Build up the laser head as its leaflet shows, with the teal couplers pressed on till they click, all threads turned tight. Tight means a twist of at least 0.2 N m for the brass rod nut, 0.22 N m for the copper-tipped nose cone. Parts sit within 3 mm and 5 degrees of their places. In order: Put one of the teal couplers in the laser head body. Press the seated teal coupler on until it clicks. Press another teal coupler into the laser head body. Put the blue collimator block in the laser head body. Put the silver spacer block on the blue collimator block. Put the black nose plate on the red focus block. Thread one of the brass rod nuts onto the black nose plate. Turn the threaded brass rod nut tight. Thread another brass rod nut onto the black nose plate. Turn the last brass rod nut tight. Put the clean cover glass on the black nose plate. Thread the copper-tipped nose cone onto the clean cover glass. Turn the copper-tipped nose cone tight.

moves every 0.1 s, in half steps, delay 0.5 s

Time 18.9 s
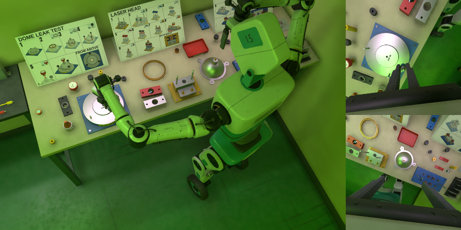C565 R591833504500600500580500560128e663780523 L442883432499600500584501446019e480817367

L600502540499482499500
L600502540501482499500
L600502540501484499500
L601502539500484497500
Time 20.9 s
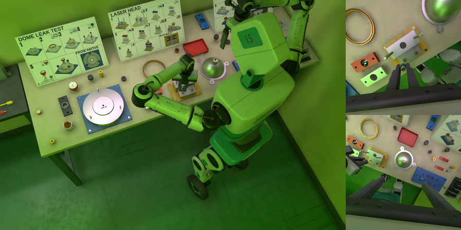C565 R591833504500600500580500560128e663780523 L532896467500600500600500495019e482814413

L508516506
L508518509499500501500
L508518506
L505518503
L501516501
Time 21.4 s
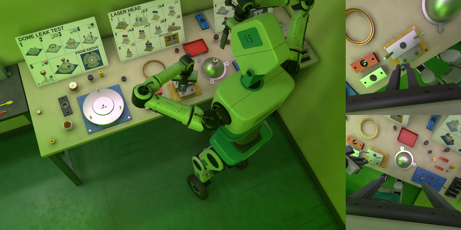C565 R591833504500600500580500560128e663780523 L532897468500600500600500495019e482815414

L500516500
L500516500
L500516500
L500516500
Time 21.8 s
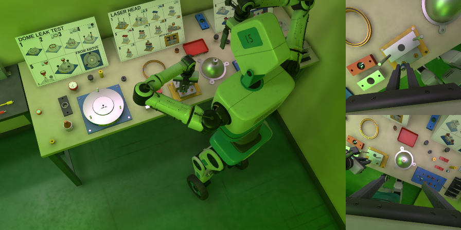C565 R591833505500600500580500560128e663780523 L534901469499600499600500495019e483817417

L500514500
L500512500
L500514500
L500518500
